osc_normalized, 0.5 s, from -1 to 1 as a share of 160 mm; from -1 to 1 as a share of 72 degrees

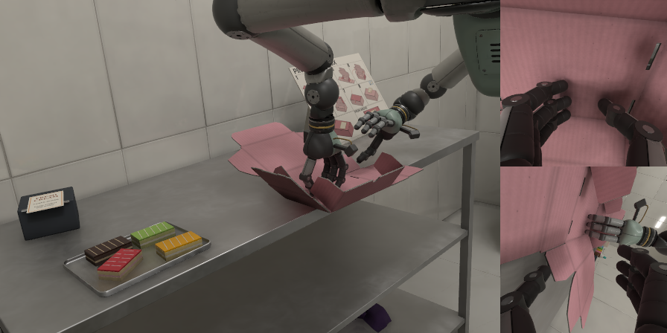R 531 -179 870, 5 95 -30, -39 30 87, 90, tips 0 -55 145, 23 53 147, 0 53 147, -23 53 147. L 502 36 821, 13 -6 -99, 5 100 -6, 35, tips 0 29 143, 23 -29 145, 0 -24 146, -23 -25 146. Base. Camera -222 851 1214, 74 -61 -29, -66 -75 -10

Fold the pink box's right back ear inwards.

[0.036, 0.227, 0.055, 0.004, 0.011, -0.005, -0.42, 0.000, 0.000, 0.000, 0.000, 0.000, 0.000, 0.000, 0.000, 0.000, 0.000, 0.000, 0.000, 0.000, 0.000, 0.000, 0.000, 0.000, 0.000, 0.68, 0.000, 0.000, 0.000, 0.000, 0.000, 0.000, 0.000, 0.000, 0.000, 0.000, 0.000, 0.000, 0.000, 0.000, 0.000]
